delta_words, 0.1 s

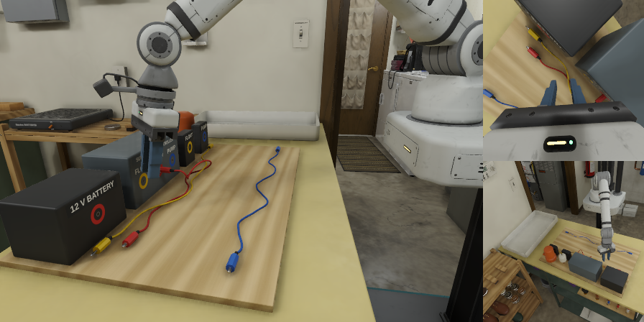R -179 199 535, -18 98 -4, -59 -7 80, 26. Base. Camera 308, -1 33 94, 100 2 0

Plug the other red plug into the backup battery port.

R left 3 down 6 near 39 tipaway 1 ccw 16 tipleft 1 close 3 B500500500
